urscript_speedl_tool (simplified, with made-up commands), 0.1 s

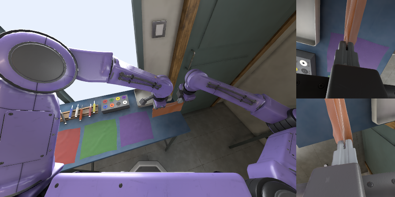R 199 493 367, -5 98 17, -25 -18 95, 2. L 48 494 327, -5 98 17, 25 18 -95, 2. Base. Head 0 52. Camera 651, 0 79 62, 100 0 0

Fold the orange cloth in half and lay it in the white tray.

right: speedl(in_tool([0.034, 0.183, 0.036, -0.17, 0.00, 0.00]), a=5)
right: rq_move(250)
left: speedl(in_tool([-0.030, -0.179, 0.033, 0.14, 0.00, 0.00]), a=5)
left: rq_move(249)
set_base([0.000, 0.000, 0.00])
set_head([0.00, 0.00])
